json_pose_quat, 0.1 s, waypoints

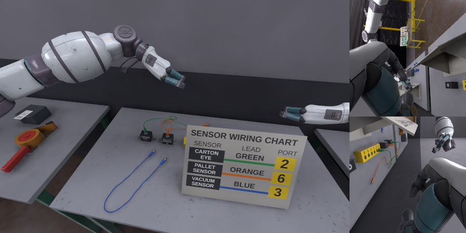R 753 -311 253, 74 38 -55, -35 92 17, 15, tips 24 34 133, 26 83 136, 8 54 93. L 671 144 369, 42 -64 -64, 74 65 -17, 15, tips 24 -33 133, 26 -83 135, 9 -54 93. Base. Head 16 41. Camera 171 23 645, 72 21 -66, 28 -96 0
{"right": {"position": [0.753, -0.311, 0.253], "rotation": [0.445, -0.120, 0.873, 0.158], "gripper": 0.015, "thumb": [0.024, 0.034, 0.133], "index": [0.026, 0.083, 0.136], "middle": [0.008, 0.054, 0.093]}, "left": {"position": [0.671, 0.144, 0.369], "rotation": [0.352, 0.341, 0.838, -0.242], "gripper": 0.015, "thumb": [0.024, -0.033, 0.133], "index": [0.026, -0.083, 0.135], "middle": [0.009, -0.054, 0.093]}, "base": [0.000, 0.000, 0.000], "head": [0.284, 0.721]}

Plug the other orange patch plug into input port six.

{"right": {"position": [0.752, -0.311, 0.254], "rotation": [0.445, -0.126, 0.872, 0.161], "gripper": 0.014, "thumb": [0.024, 0.033, 0.133], "middle": [0.008, 0.054, 0.092]}, "left": {"position": [0.694, 0.131, 0.351], "rotation": [0.297, 0.173, 0.883, -0.319], "gripper": 0.016, "middle": [0.009, -0.055, 0.092]}, "head": [0.280, 0.721]}
